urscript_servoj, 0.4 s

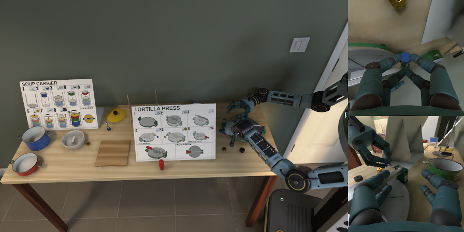R joints 8 21 0 74 103 -56 -1, 574 -211 77, 63 75 -18, 77 -64 0, 63, tips 19 -40 131, 19 39 132, -19 40 131, -19 -40 131. L joints 39 2 -44 69 39 -56 -135, 591 -77 76, 40 -55 -74, 92 25 31, 15, tips 19 15 130, 19 -16 130, -19 -5 131, -19 4 131. Torso joints 738. Base. Camera 534 837 1080, 26 -65 -71, -94 -33 -4
servoj([0.1483, 0.3674, 0.0067, 1.2886, 1.7989, -0.9696, -0.0187]) # right
rq_move(111) # right
set_thumb([0.019, -0.040, 0.131]) # right
set_index([0.019, 0.039, 0.132]) # right
set_middle([-0.019, 0.040, 0.131]) # right
set_ring([-0.019, -0.040, 0.131]) # right
servoj([0.6755, 0.0396, -0.7613, 1.2111, 0.6768, -0.9815, -2.3497]) # left
rq_move(222) # left
set_thumb([0.019, 0.015, 0.130]) # left
set_index([0.019, -0.016, 0.130]) # left
set_middle([-0.019, -0.005, 0.131]) # left
set_ring([-0.019, 0.004, 0.131]) # left
set_torso([0.738])
set_base([0.000, 0.000, 0.0000])

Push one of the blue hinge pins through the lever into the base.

servoj([0.1492, 0.3674, 0.0070, 1.2867, 1.7995, -0.9705, -0.0196]) # right
set_index([0.019, 0.040, 0.132]) # right
set_middle([-0.019, 0.040, 0.132]) # right
servoj([0.7100, 0.0250, -0.7571, 1.1431, 0.7501, -0.9744, -2.4466]) # left
rq_move(255) # left
set_thumb([0.019, -0.009, 0.118]) # left
set_index([0.018, 0.024, 0.102]) # left
set_middle([-0.019, 0.032, 0.100]) # left
set_ring([-0.019, -0.033, 0.099]) # left
